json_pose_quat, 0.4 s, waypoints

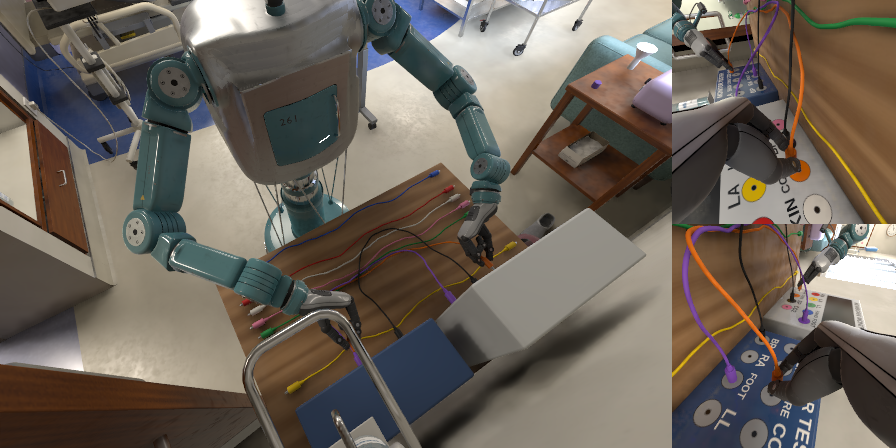R 635 -173 926, 82 -2 -57, 2 100 0, 3, tips 15 35 124, 15 60 126, 7 45 63. L 636 222 859, 82 1 -57, -1 100 0, 4, tips 15 -34 124, 16 -59 125, 7 -45 63. Base. Camera 728 -239 1582, -45 24 -86, 51 86 -3
{"right": {"position": [0.635, -0.173, 0.926], "rotation": [0.461, 0.008, 0.887, -0.006], "gripper": 0.003, "thumb": [0.015, 0.035, 0.124], "index": [0.015, 0.060, 0.126], "middle": [0.007, 0.045, 0.063]}, "left": {"position": [0.636, 0.222, 0.859], "rotation": [0.462, -0.004, 0.887, 0.003], "gripper": 0.004, "thumb": [0.015, -0.034, 0.124], "index": [0.016, -0.059, 0.125], "middle": [0.007, -0.045, 0.063]}, "base": [0.000, 0.000, 0.000]}

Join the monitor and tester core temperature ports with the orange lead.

{"right": {"position": [0.645, -0.173, 0.917], "rotation": [0.461, 0.001, 0.887, -0.002], "gripper": 0.000, "thumb": [0.016, 0.042, 0.122], "index": [0.017, 0.052, 0.123]}, "left": {"position": [0.645, 0.221, 0.847], "rotation": [0.462, 0.001, 0.887, 0.000], "gripper": 0.000, "thumb": [0.015, -0.040, 0.122], "index": [0.017, -0.051, 0.123]}}
